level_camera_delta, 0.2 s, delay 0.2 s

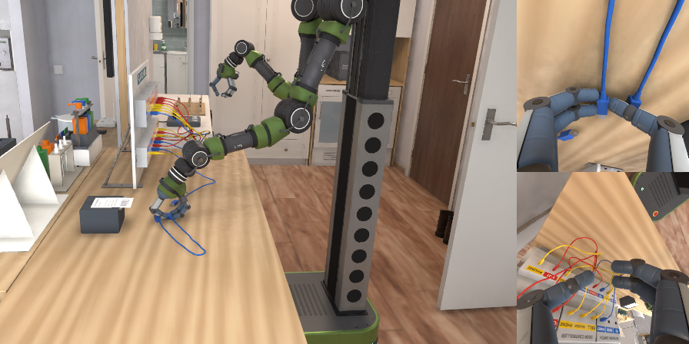R -154 349 2112, -18 94 -29, 84 -1 -54, 21, tips 0 -19 129, 12 19 130, -12 18 131. L -257 627 1388, -12 97 19, -84 1 -54, 11, tips 0 15 130, 12 -14 130, -12 -14 131. Base. Camera 1429, 1 31 95, 100 -5 0

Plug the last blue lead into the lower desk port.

R500500500500500500501t500500500i500501500m500501500 L502503501500500500489t500490494i500506497m500508496 B500500500
